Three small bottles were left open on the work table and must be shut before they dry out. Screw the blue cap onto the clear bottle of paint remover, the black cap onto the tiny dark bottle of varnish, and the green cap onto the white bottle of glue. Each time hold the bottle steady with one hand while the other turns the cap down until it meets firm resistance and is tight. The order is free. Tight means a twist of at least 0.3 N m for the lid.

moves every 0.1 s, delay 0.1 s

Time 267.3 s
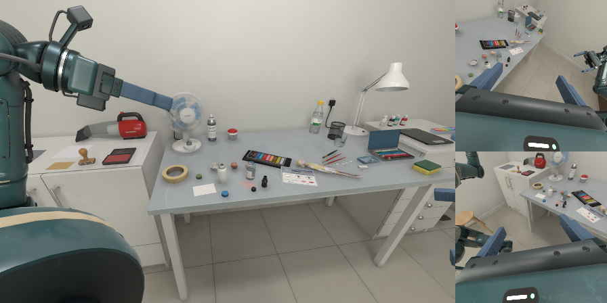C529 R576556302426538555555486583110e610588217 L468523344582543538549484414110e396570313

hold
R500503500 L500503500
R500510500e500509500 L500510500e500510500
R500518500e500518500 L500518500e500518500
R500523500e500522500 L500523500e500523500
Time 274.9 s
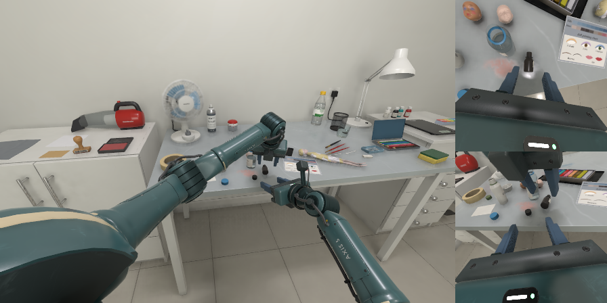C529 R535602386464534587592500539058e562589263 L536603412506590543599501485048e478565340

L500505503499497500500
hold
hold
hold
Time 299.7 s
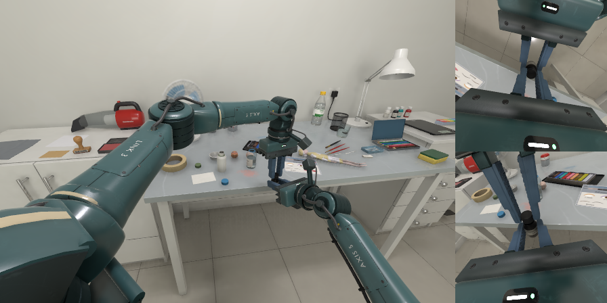C529 R535598380460534585591500542024e567592260 L536593379503600495407501462019e470535344

hold
hold
R499500500500498500520
hold
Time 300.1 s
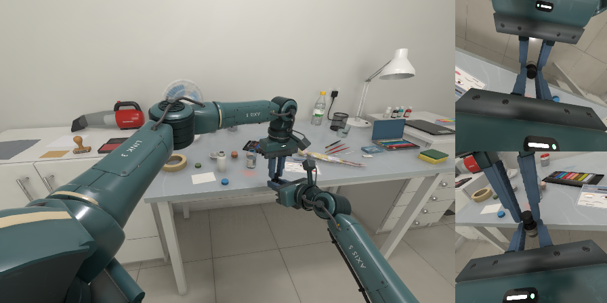C529 R535598380460533585590500543025e567592260 L536593379503600495406501465018e470535344

hold
L500500500500501500500
hold
hold
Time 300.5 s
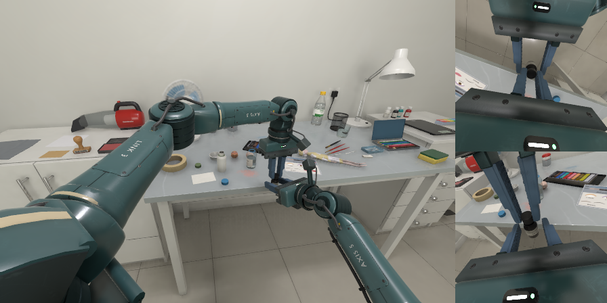C529 R535598380459533585590500544044e567592260 L536593379502600495406500467018e470535344

hold
hold
L494494513500481500500
L487491527500462500500
L483495534500454500500
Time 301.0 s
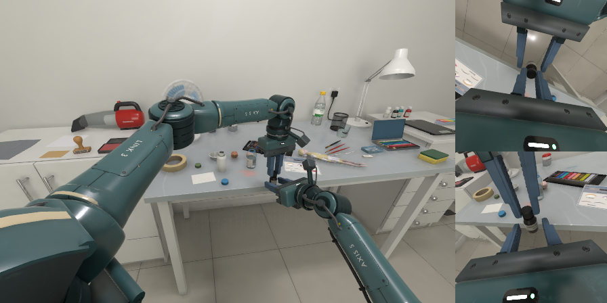C529 R535598380459534585590500544044e567592260 L533591384504600495419500442018e470535344

L482503534500453500500
L482509535500452500500
L482514533500454500500
L486519526500464501500
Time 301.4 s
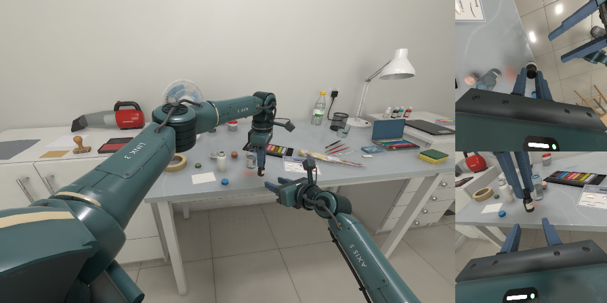C529 R535598380459534585590500544044e567592260 L525595399506600498477500403018e472538344

L491522517501476501500
L495521509501488500500
L498518503
L500510500500500500500
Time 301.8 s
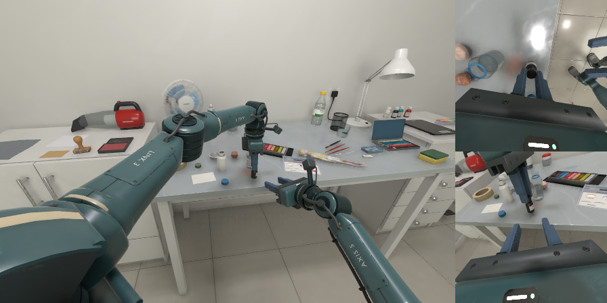C529 R535598380459534585590500544044e567592260 L522604404506600500500500400018e474543344

L501503500
hold
hold
L500501500500500500520
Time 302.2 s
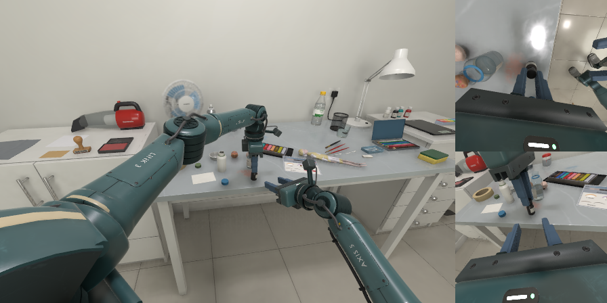C529 R535598380459533585590500544044e567592260 L523604404506600500499500400018e475544344

hold
hold
hold
hold
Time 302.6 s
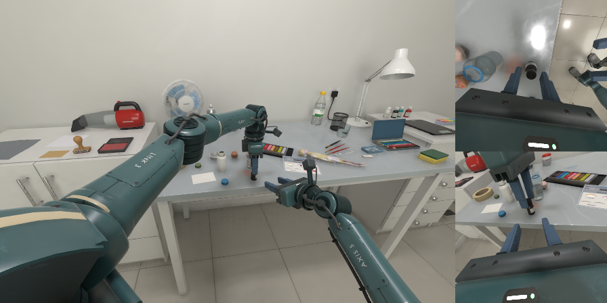C529 R535598380459534585590500544044e567592260 L523604404506600500499500400038e475544344

hold
R486500501500499500509 L499484501500495496500
R472501503500498500521 L497470503501489492500
R462500504500497500500 L495468507502482486503e461479505
R462500504500497500519e489491510 L496476510503476482504e451486504
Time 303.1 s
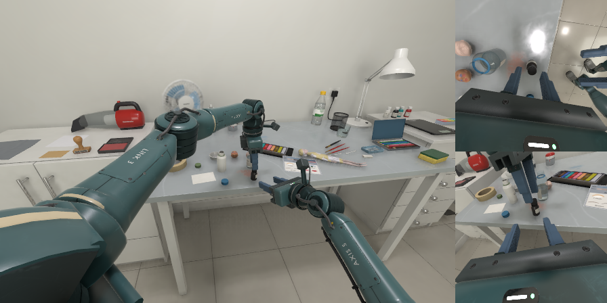C529 R527598381457533584589500546058e562591262 L522596405514599503511501401038e465538346

R466500504500497500500e495488510 L495480512506473480500
R475500503e496489508 L495482512508473480500
R486500501500499500500 L495484512509474482500
L494485513510475484503
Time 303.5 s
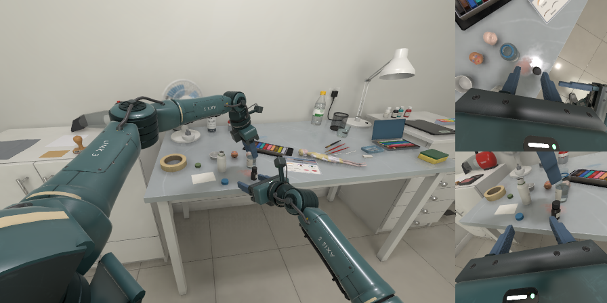C529 R514599382454534582587500549073e560587265 L520588410538590523549501413042e443535345

L494487514511475486500
L495488515512477487500
L500497516510482490500
R500500500 L503505516507488493500
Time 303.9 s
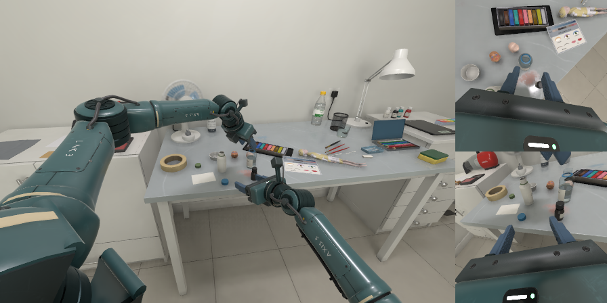C529 R513599382454534582587500549073e560587265 L517582416542575551576501435045e435535343

L504506511503494497500
L501502504
hold
hold
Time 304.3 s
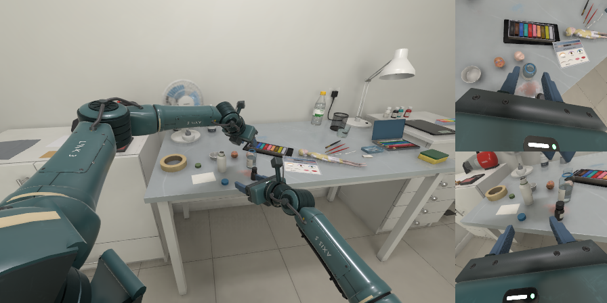C529 R513599382454534582587500549073e560587265 L518584420541571557581500441045e436535344

hold
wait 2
L505509507
L510518513500500500497
L511520514
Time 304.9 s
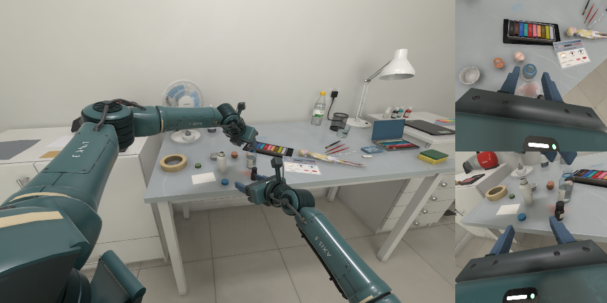C529 R513599382454534582587500549073e560587265 L520588423541571557581500441042e440537345

L508514512
L505508507
L504505504500499500460
L502503502500500500460
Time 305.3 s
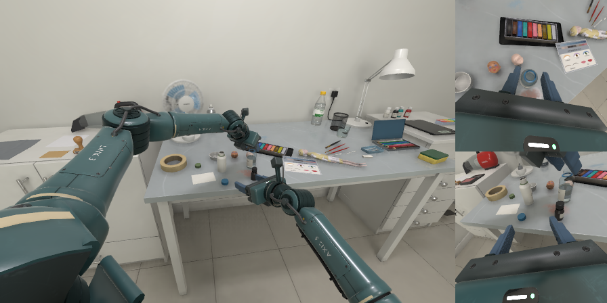C529 R513599382454534582587500549073e560587265 L523592426541571558581500442034e446540346

L501502501500500500466
hold
hold
L500484500
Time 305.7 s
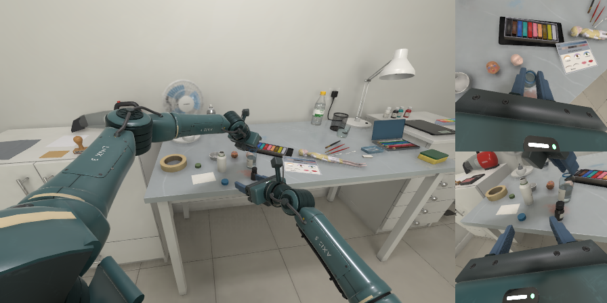C529 R513599382454534582587500549073e560587265 L523593427541571558581500442021e446540346

L499466499
L497454494501503500500e491479497
L495454487500506500500
L489467472500511500500
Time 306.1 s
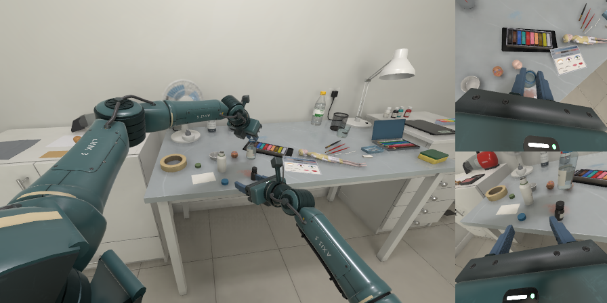C529 R513599382454534582587500549073e560587265 L522576424543571556579500439021e442532344

L482483458500517500500
L479494451500520500500
L480500449500521500500
L485509449500519500500
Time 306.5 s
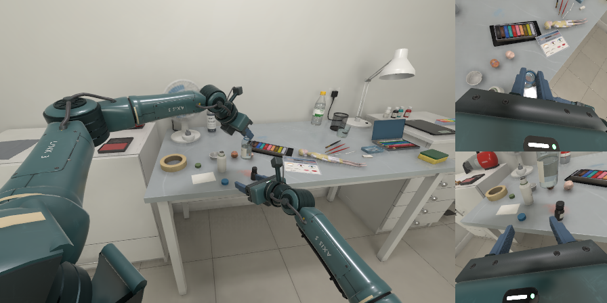C529 R513599382454534582587500549073e560587265 L514571404557571543559501420021e421534338

L490517451500516500500
L500527459499510500500
L509533468499505500500
L511530477
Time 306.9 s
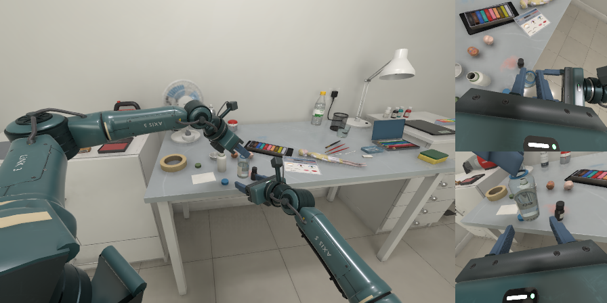C529 R513599382454534582587500549073e560587265 L514582386563571533546500411021e413539334

L508521485
L504511492e502498501
hold
hold
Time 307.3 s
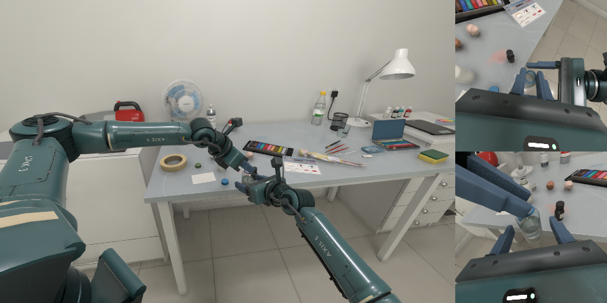C529 R513599382454534582587500549073e560587265 L516588381563571532545500411021e413540334

hold
L500500500
hold
hold
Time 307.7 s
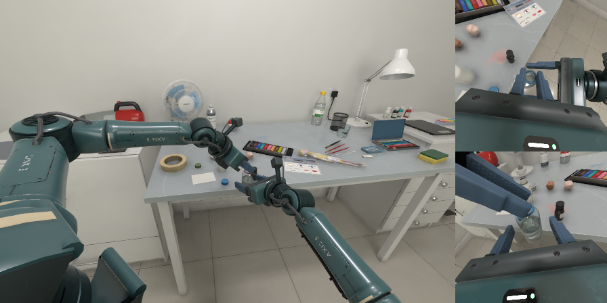C529 R513599382454534582587500549073e560587265 L516588381563571532545500411021e413540334

R500499501500500500480
R499499501500500500460 L500500500
R499499501500500500462
R499500501
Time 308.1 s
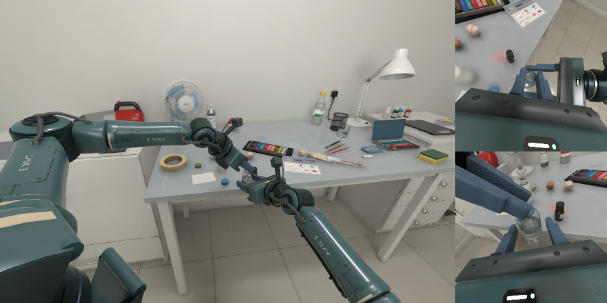C529 R513599383454534582587500549049e560586266 L516588381563571532545500411021e413540334

hold
hold
R500500500 L500500500500500500520
hold
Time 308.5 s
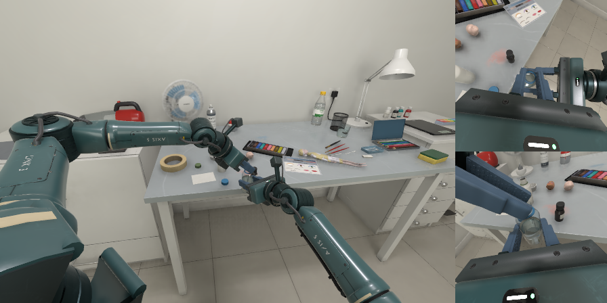C529 R513599383454534582587500549039e560586266 L516588381563571532545500411024e413540334

hold
hold
hold
hold
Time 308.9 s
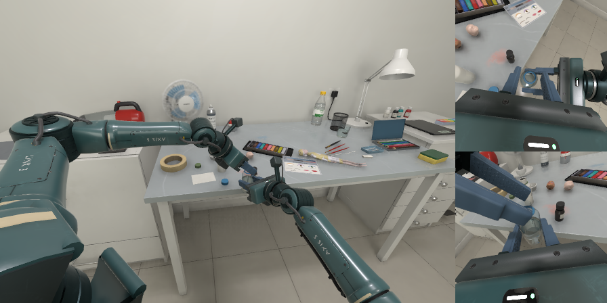C529 R513599383454534582587500549039e560586266 L516588381563571532545500411041e413540334

L490485495
L479473492498498501500
L473480499488489505503
L474499509477479509505
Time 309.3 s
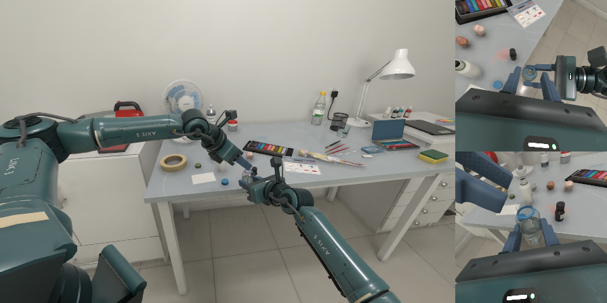C529 R513599383454534582587500549039e560586266 L508580380558575531551495414044e409539331

L480514516473473511500
L485522519474471513500
L487526521476470515500e539488520
L487526521479469516504
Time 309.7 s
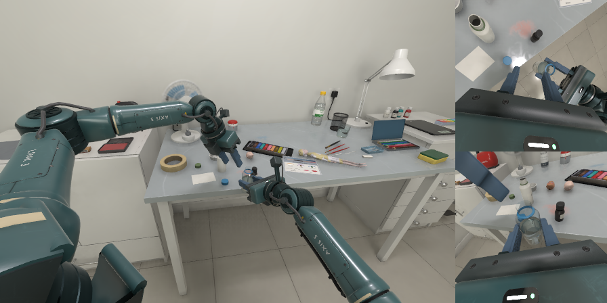C529 R513599383454534582587500549039e560586266 L501589388531594516584480450046e421535338

L487526521482468517500
L487529519485468518500
L491530515490476514500
L494529509495486509500
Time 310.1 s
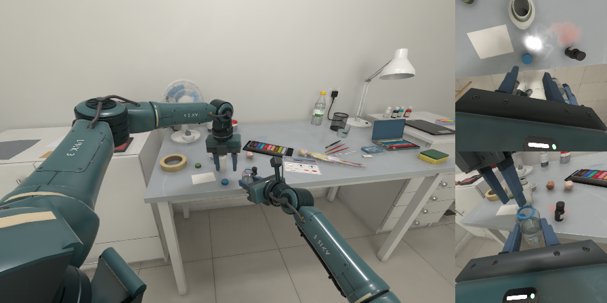C529 R513599383454534582587500549039e560586266 L496601396504600501600496494050e439535344

L497519504498493505500
L499506502
hold
hold
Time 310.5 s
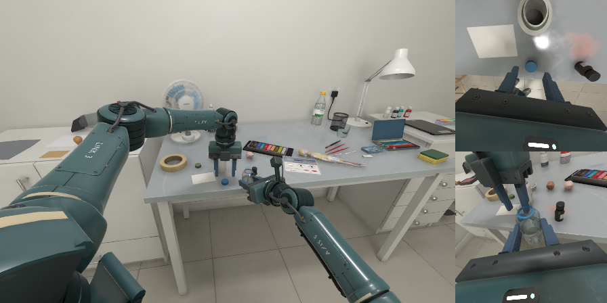C529 R513599383454534582587500549039e560586266 L495606397499600500600501500050e443537345

hold
hold
hold
L500509501
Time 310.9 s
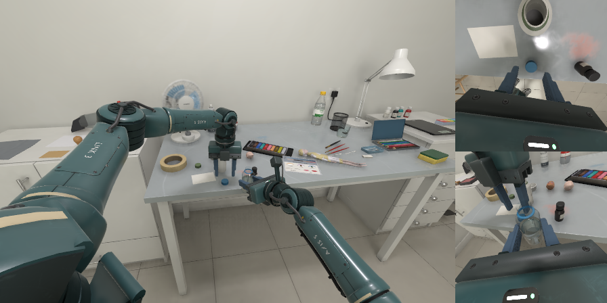C529 R513599383454534582587500549039e560586266 L495606397499600500600501500050e443537345

L500517501500500500496
L500519501
L500514500500500499496
L500509500
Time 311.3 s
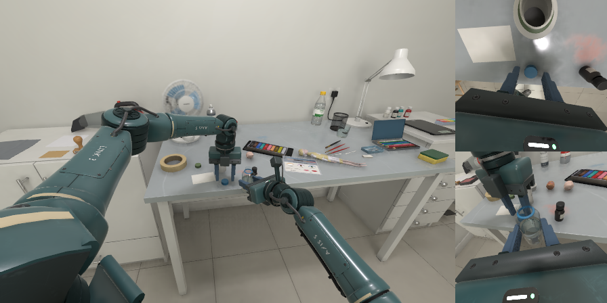C529 R513599383454534582587500549039e560586266 L495613398500600500600500500043e444540346

L500505500500500500473
L500503500
hold
hold
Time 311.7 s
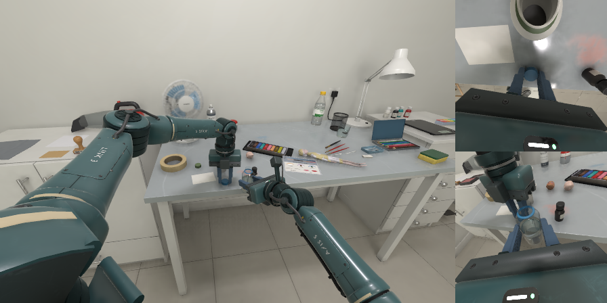C529 R513599383454534582587500549039e560586266 L495614398500600500600500500027e444541346

L500480500500483500500
L500458500500464500500e496478497
L501444499501454500500
L503443496500449501500
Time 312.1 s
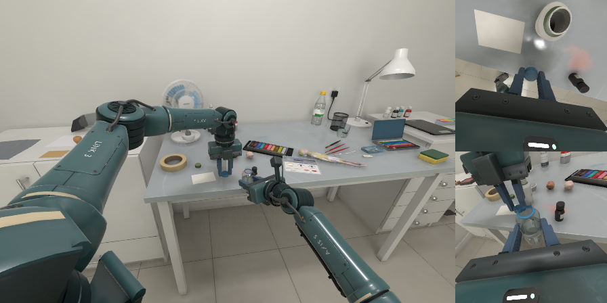C529 R513599383454534582587500549039e560586266 L495599398500600500590500543026e443533345

L513450488500445501500
L525462478500445500500
L535473470500447500500
L538485467500451500500e516482497
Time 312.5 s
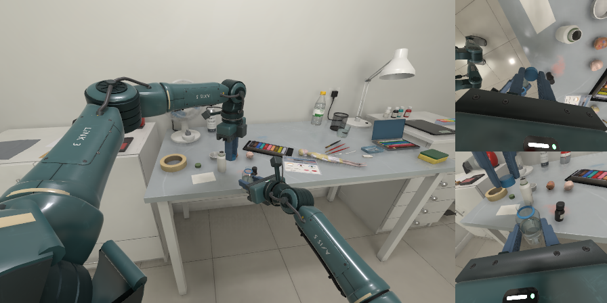C529 R513598383454534582587500549039e560586266 L505581389500600500530500595026e446524343

L530498473500463500500
L519507482500476500500
L509508492499488500500
hold
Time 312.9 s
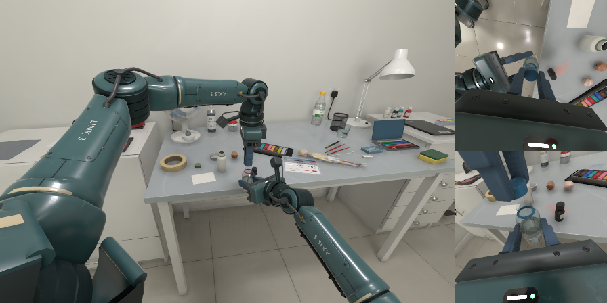C529 R513599383454534582587500549039e560586266 L514583381500600500491500600026e450522343

hold
hold
hold
hold
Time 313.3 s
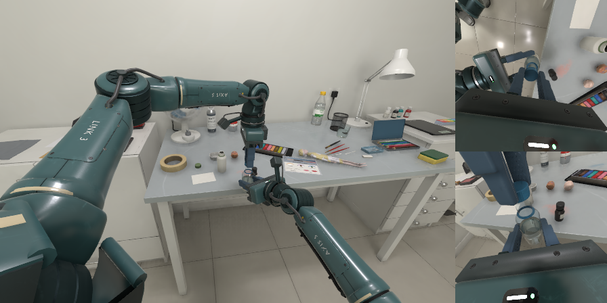C529 R513599383454534582587500549039e560586266 L514583381500600500491500600026e450522343

hold
hold
L500503501
L500506502
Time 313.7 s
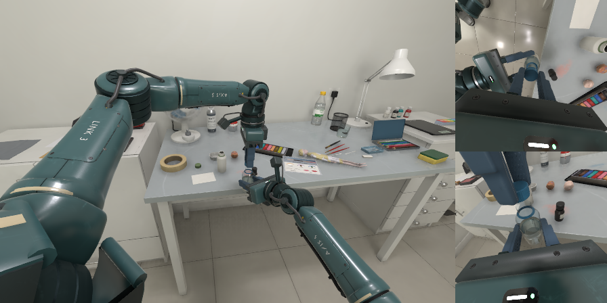C529 R513599383454534582587500549039e560586266 L514583381500600500491500600026e450522343

L500506502
L500504500
L500503500
L500504500
